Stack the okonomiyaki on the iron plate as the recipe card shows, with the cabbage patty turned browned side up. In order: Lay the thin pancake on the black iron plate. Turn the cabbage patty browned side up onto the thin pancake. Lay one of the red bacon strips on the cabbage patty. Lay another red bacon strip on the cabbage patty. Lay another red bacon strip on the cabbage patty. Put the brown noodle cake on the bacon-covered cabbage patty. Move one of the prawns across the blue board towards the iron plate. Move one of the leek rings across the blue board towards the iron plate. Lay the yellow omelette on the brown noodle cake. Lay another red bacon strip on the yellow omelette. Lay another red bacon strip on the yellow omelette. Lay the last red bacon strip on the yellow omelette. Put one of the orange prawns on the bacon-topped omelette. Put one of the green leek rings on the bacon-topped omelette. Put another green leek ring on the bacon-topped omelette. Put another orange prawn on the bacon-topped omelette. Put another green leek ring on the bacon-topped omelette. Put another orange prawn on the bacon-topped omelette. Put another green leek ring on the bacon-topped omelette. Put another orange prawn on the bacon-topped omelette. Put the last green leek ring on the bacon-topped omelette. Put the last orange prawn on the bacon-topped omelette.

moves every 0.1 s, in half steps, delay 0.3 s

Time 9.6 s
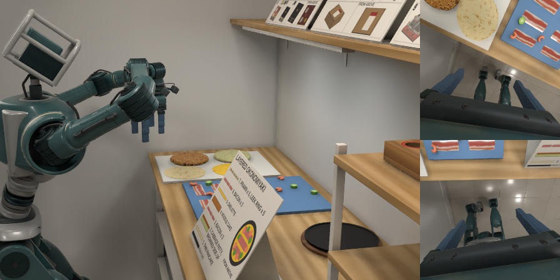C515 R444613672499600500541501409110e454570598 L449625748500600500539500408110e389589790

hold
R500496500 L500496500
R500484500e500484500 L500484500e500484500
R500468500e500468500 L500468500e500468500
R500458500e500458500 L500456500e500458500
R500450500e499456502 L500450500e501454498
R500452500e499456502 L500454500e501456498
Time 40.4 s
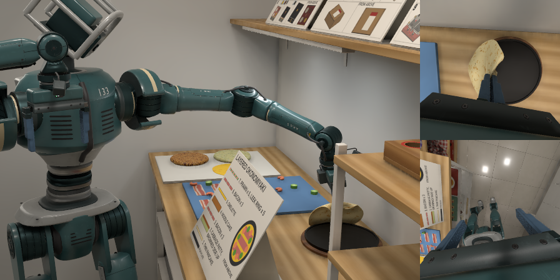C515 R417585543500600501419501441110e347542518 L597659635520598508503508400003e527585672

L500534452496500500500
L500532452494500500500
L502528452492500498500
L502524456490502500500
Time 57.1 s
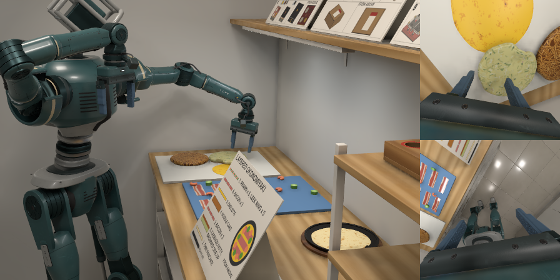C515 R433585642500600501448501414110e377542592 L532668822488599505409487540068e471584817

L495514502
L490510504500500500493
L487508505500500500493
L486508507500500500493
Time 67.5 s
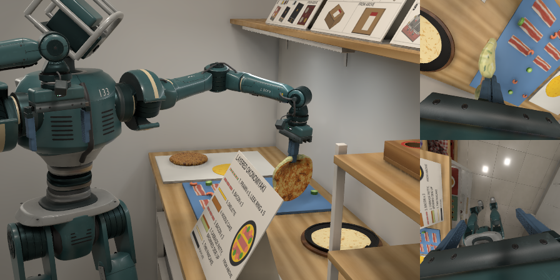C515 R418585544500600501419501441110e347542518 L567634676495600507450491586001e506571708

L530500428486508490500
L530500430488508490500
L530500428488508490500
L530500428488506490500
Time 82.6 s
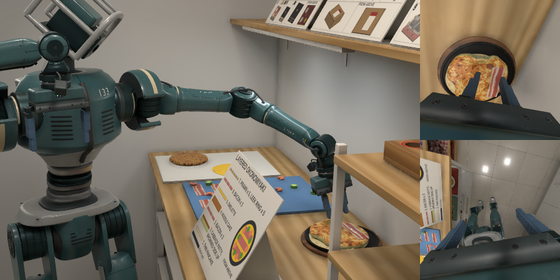C515 R418585544500600501419501441110e347542518 L592663640524597496595478520042e523584684

L412502592500500510500
L412502592502500508500e436472572
L410500590502500508500
L408500586502500510503
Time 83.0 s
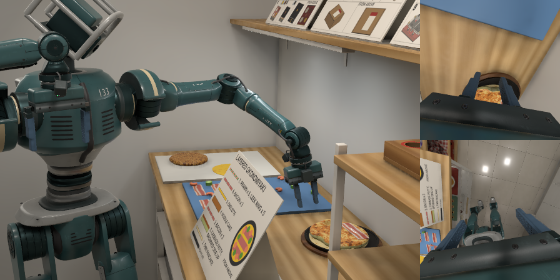C515 R418585544500600501419501441110e347542518 L573663660518598496597483519042e510576704

L402502582502502510500
L398502572502502510500e424466544
L390502562502500512500e422468538
L386502552502500512500e424466530
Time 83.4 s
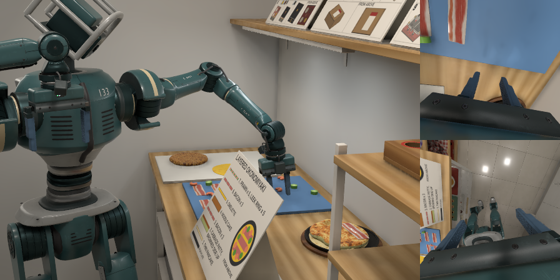C515 R418585544500600501419501441110e347542518 L552663679512599498598488518045e494568717

L386502540502502512500e432464520
L394502528502502510500e442466512
L416502518502500508500e458476506
L440502512500500506500e468484504
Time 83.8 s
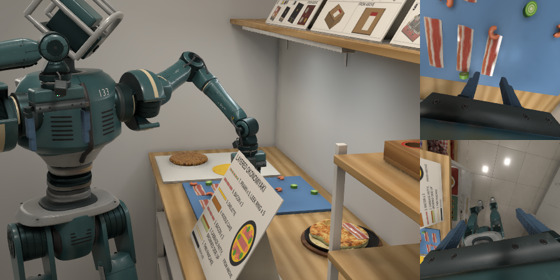C515 R418585544500600501419501441110e347542518 L527663690504600499598496518045e477561724

L470502508500500504500
hold
hold
hold
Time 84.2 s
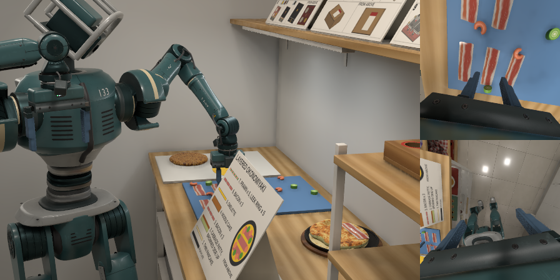C515 R418585544500600501419501441110e347542518 L513664693501600500599499517045e470557725

hold
L502526500500498500500
L504550498500496500500
L508556498
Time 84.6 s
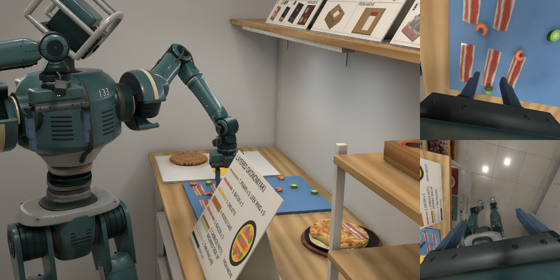C515 R418585544500600501419501441110e347542518 L513664693500600500598500517045e470557725

L506552498500498500500e534532496
L502540500e522528498
L500526500
L500512500
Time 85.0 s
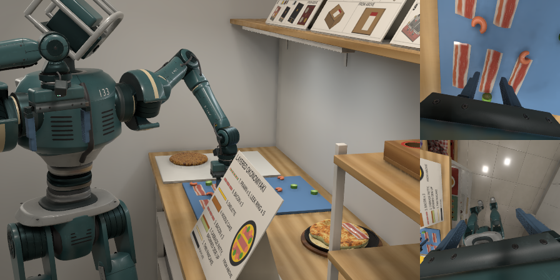C515 R418585544500600501419501441110e347542518 L515675693500600500598500520045e478563724

hold
hold
L498506500500500500460
L498506500500500500460
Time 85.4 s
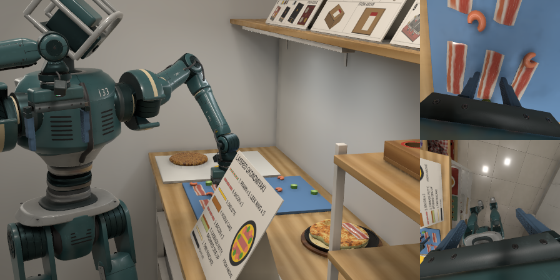C515 R418585544500600501419501441110e347542518 L515678693500600500598500520045e479565724

L500506500500500502460
L502506500500500500465
hold
hold
hold
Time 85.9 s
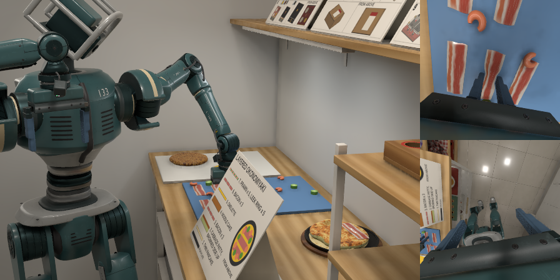C515 R418585544500600501419501441110e347542518 L515678693500600500598500520017e479565724

hold
hold
hold
hold
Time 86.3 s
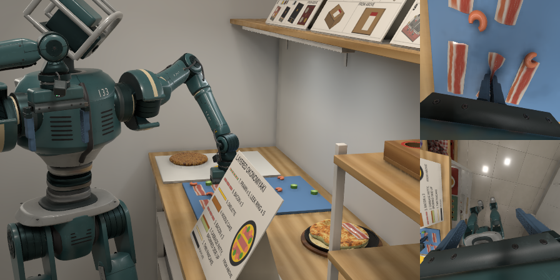C515 R418585544500600501419501441110e347542518 L514678693500600499598500520003e479565724

hold
L500492512
L498476520
L498452514
L508434502e466468502
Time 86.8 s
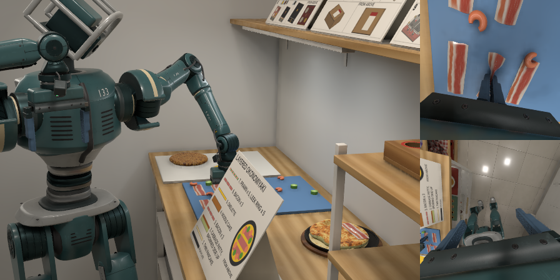C515 R418585544500600501419501441110e347542518 L514678694500600500598500520003e478564724

L540440488e490486500
L576458478500500498500e526508494
L604480470e560528486
L614496460500500496500
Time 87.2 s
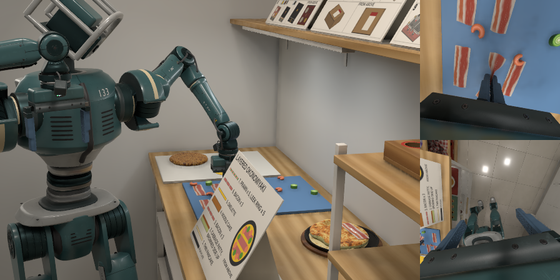C515 R418585544500600501419501441110e347542518 L518666695500600500598500520003e473558725

L614500446
L606500432498500496500
L598502420498500494500e578542456
L590502414e574542450
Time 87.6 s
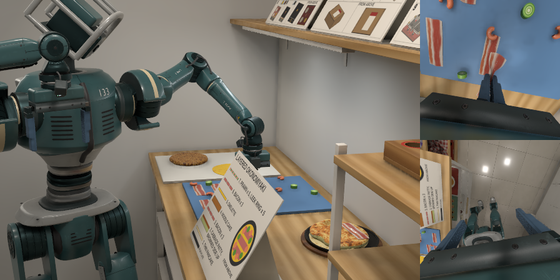C515 R418585544500600501419501441110e347542518 L542663686502600500598498520003e489565720

L584500408500500496500e574538440
L580500404500500496500e570536432
L578502400500500496500
L576502400500500496500
